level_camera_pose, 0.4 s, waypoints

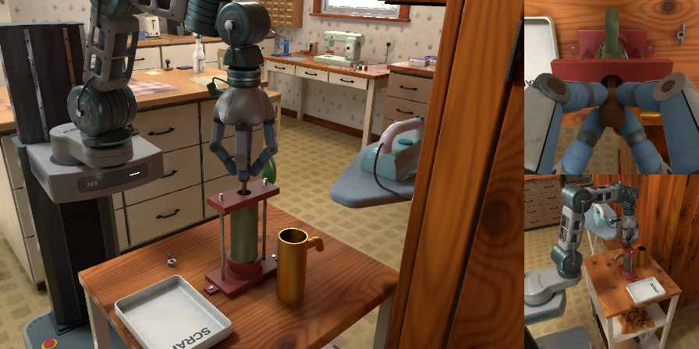R -30 312 754, 0 100 0, 100 0 -6, 17, tips 0 -18 157, 19 0 157, 0 18 158, -18 0 157. Camera 564, 1 40 92, 100 -2 0
R493578439500600500600500494017t500500500i500500500m500500500r500500500

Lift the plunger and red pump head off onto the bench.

R493566438500600500600500494002t500521488i471500481m500469479r531500480
